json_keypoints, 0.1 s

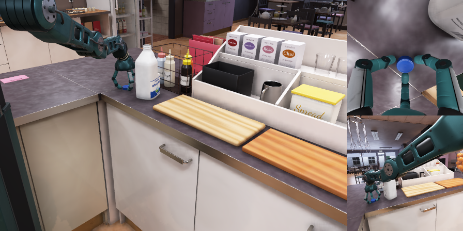R 296 599 912, 0 0 -100, -56 -83 0, 47, tips 0 -33 150, 28 16 150, -27 16 150. Camera 313 -793 1430, 15 88 -44, 99 -15 2
{"arm": {"points": [296.1, 598.1, 1032.5, 315.0, 626.6, 912.6, 277.2, 570.8, 912.4], "thumb": [0.0, -33.1, 149.9], "index": [27.6, 15.9, 149.5], "middle": [-26.9, 15.5, 149.6]}}

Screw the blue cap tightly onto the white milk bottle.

{"arm": {"points": [295.4, 597.0, 1029.8, 325.3, 641.5, 909.9, 265.3, 553.0, 909.8], "thumb": [0.0, -54.1, 152.9], "index": [45.2, 26.5, 152.8], "middle": [-45.1, 26.1, 152.9]}}
